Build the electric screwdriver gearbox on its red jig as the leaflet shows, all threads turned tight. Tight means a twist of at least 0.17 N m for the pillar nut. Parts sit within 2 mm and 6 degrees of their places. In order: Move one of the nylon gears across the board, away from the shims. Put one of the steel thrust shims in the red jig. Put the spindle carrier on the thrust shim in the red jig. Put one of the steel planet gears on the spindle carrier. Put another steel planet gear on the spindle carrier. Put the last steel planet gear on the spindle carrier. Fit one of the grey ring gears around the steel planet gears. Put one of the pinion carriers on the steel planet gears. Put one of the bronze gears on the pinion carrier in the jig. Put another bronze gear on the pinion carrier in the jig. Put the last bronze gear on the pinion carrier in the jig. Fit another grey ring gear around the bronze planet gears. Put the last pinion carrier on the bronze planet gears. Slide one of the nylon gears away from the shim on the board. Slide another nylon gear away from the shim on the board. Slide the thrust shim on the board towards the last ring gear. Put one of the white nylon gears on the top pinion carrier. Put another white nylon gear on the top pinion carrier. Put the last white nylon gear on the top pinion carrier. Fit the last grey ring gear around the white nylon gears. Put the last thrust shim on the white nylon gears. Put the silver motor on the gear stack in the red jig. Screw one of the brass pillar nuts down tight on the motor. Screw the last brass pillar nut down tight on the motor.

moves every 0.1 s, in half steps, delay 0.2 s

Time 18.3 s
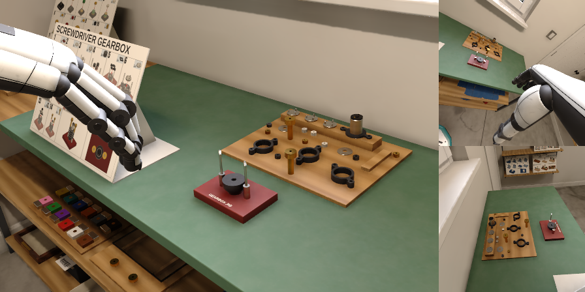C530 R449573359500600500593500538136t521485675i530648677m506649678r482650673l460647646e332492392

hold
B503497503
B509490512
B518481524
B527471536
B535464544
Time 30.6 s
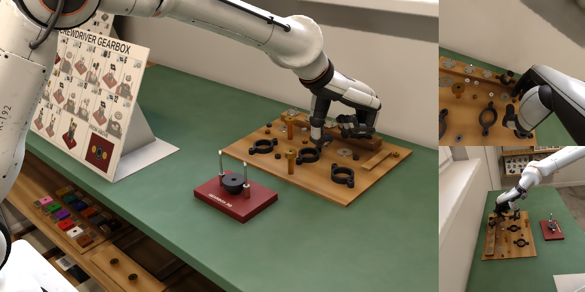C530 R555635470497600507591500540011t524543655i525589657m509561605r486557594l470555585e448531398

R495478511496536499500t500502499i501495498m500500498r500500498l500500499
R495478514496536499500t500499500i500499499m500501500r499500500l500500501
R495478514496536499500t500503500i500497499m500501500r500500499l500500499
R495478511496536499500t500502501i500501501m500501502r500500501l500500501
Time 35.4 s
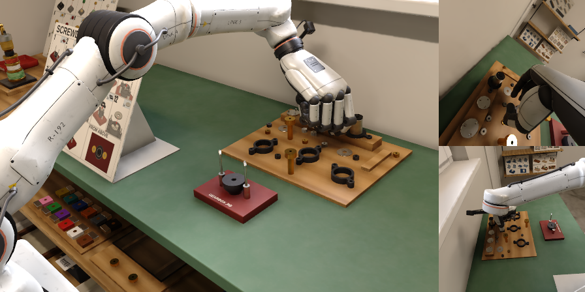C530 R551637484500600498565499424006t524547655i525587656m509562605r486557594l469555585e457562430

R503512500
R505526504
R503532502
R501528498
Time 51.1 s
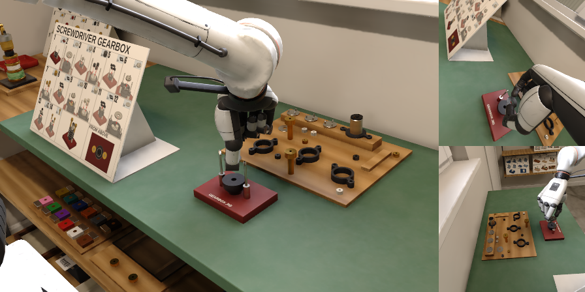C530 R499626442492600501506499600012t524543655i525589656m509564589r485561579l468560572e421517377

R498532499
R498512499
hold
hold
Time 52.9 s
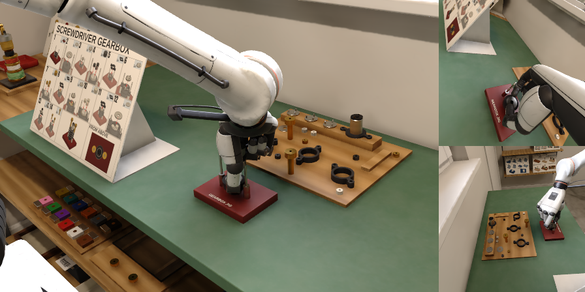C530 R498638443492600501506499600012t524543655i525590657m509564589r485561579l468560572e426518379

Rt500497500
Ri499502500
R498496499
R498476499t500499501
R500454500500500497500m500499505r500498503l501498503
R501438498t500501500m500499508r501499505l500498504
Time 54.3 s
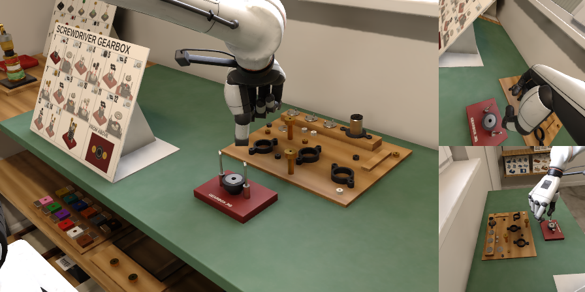C530 R506620457494600501508500600017t525540655i524594656m509562604r486557592l469557582e424518380

R548510597504504495500
R548510597504504495500
R546510593504504495500
R548510594504504495500
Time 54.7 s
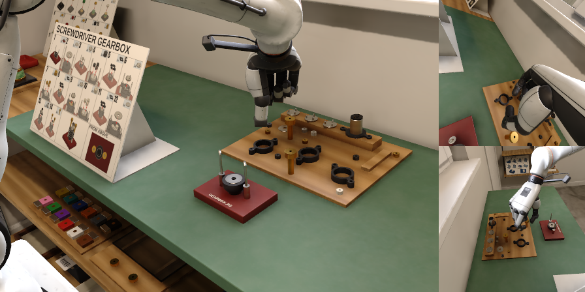C530 R517622478495600500510501600017t524540655i524594656m509562605r486557594l470556584e437524391

R548510597504504495500
R547510596504504495500
R546512593503504492500
R544518589503504492500
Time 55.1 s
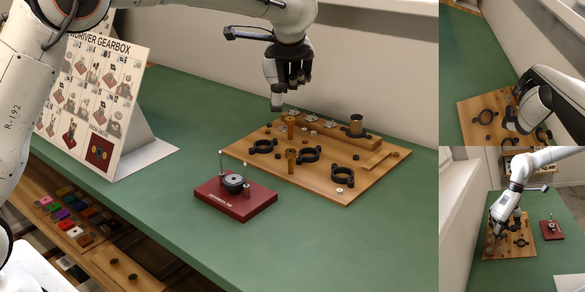C530 R526624496496600500512501599016t524540655i524594656m509562605r486557594l470556584e449534404

R542522585504504495500
R531528562
R519530536504502495500
R508520513
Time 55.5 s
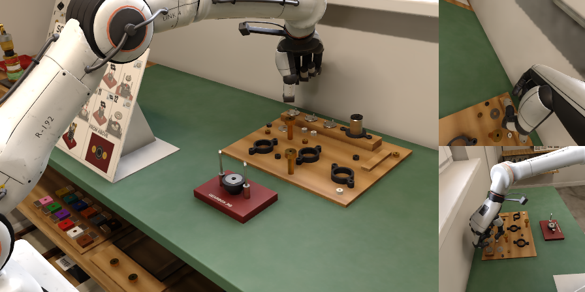C530 R536627516498600499514501599016t524540655i524594656m509562605r486557594l470556584e459550417

R503506502
hold
hold
R501514498
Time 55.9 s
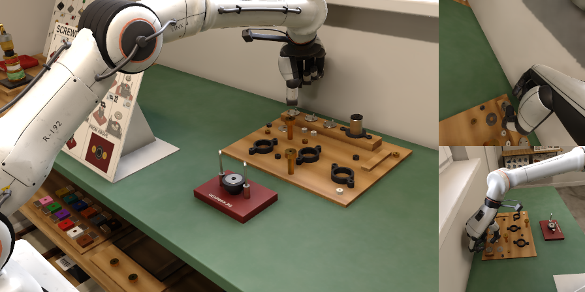C530 R538632521500600500515500599016t524540655i524594656m509562605r486557594l470556584e461555420

R504530498
R504538498
R503530500
R501524498
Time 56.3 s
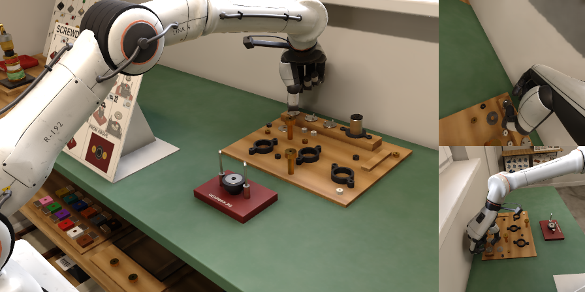C530 R539636521500600500515500599016t524540655i524594656m509562605r486557594l470556584e461556420

R500518497
R498508496
hold
hold
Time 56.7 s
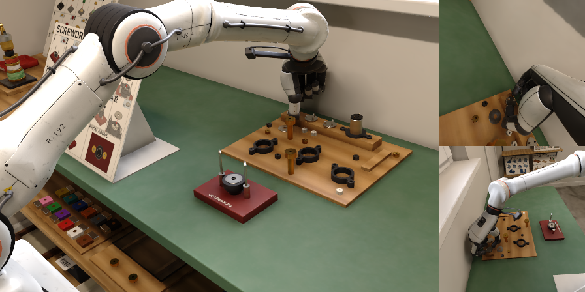C530 R539642521500600501515499599016t524540655i524594656m509562605r486557594l470556584e462558421

Rt500502500i500497500
Rt500505500i501495500
hold
Ri501495500
Rt500497500i500499500
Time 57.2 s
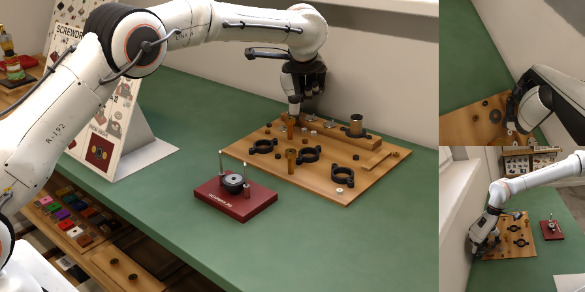C530 R539641520500600501515499599013t525542655i524592657m509562605r486557594l470556584e462558421

Rt500500499i500497499m500500499r500500498l500500499
Rt500502498i500496498m500499495r500500496l500500496
Rt500505498i500495498r500500496l501501496
Ri501495498m500500495r500500496l501501496
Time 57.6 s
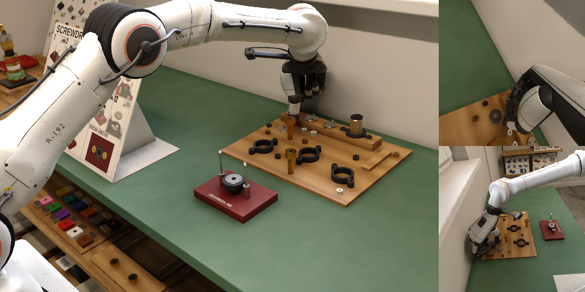C530 R539641520500600501515499599012t524542655i525589657m509562605r486557594l470556584e462558421

R500490500m500500495r500500496l501501497
R500482500r500500496l500501497
R498478499m500500496r500501496l500501497
R498478496m500500496r500501496l500501497
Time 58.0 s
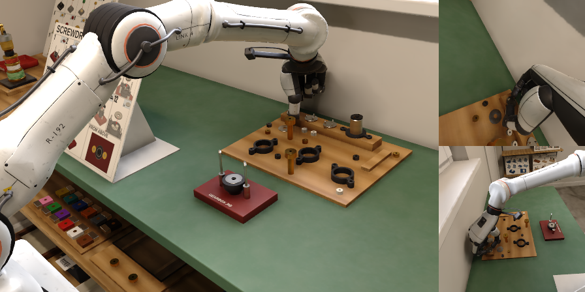C530 R539641521500600501515499599011t524542654i525589657m509562598r486557588l470557579e462558421

R498472499
R498468499m500501496r500501496l500501497
R498476499
hold
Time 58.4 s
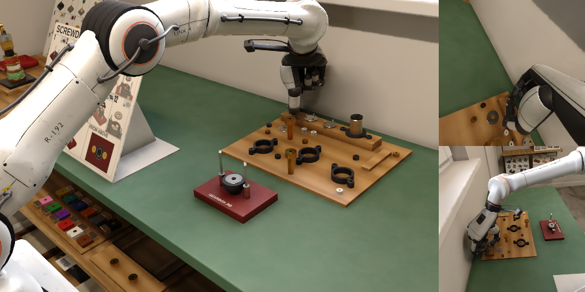C530 R539636521500600501515499599011t524542654i525588657m509561593r486558583l470558575e462556420

Rm500502498r499502499
hold
R499496494
R491482481r500502499
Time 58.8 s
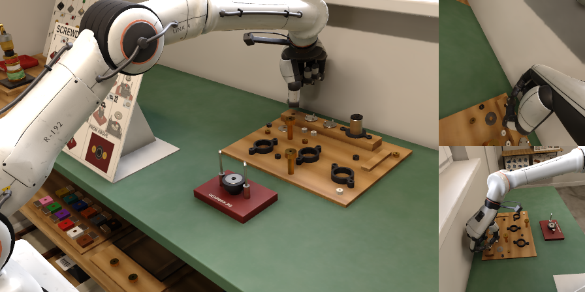C530 R539633521500600501515499599012t524542654i525588657m509563590r486559580l469559573e461556420

R481466461
R467460436
R455466415
R451472405
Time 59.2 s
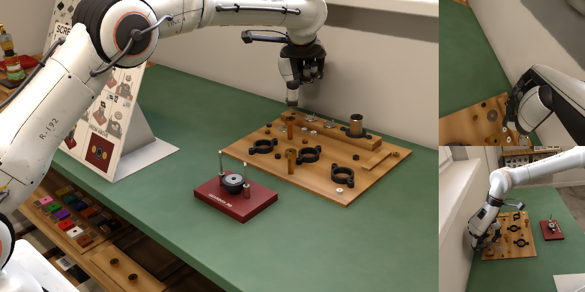C530 R537630517500600501515499599013t524542654i525588657m509564589r486561580l469559573e459550417

R450476402499500502500
R449480401
R450482402
R450482402
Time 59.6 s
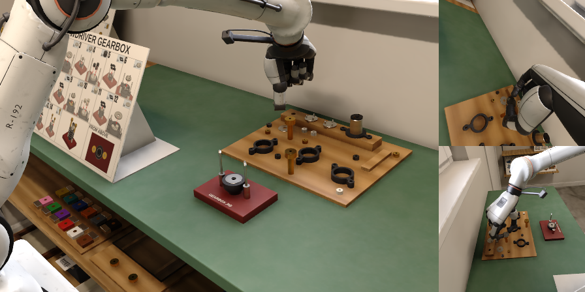C530 R527624498501600502516498599013t524542654i525588657m509564589r486561580l469559573e447533403

R449480401
R449480401
R450480402
R450482402
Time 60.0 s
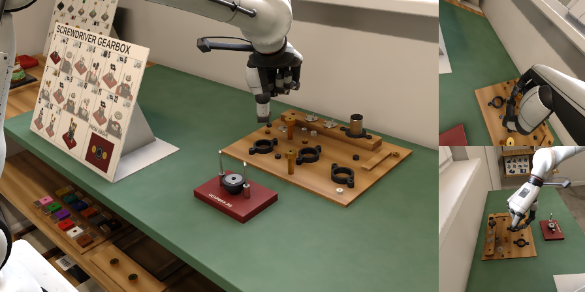C530 R517620477502600502516497599013t524542654i525588657m509564589r486561580l469559573e434522390

R452486406
R453492409
R458500418
R469516440
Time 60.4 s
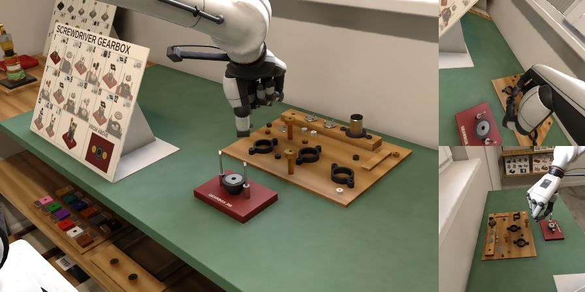C530 R507617458502600502516497599013t524542654i525588657m509564589r486561580l469559573e418517378

R482532467498500503500
R492546487
R498550496
R501550498496500502500
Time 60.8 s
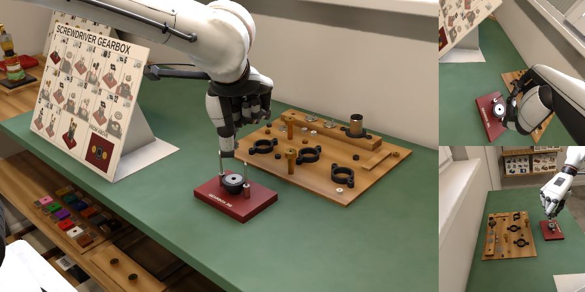C530 R499619443501600502516497599013t524542654i525588657m509564589r486561580l469559573e410516373

R501542498
R500524500
R498508499
hold
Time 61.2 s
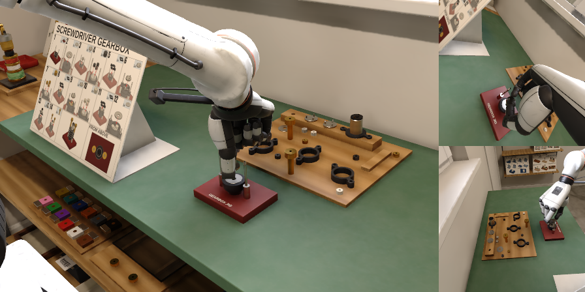C530 R499631442499600500516500599013t524542654i525588657m509564589r486561580l469559573e416516376

R498498499501500498500
hold
hold
R500498500
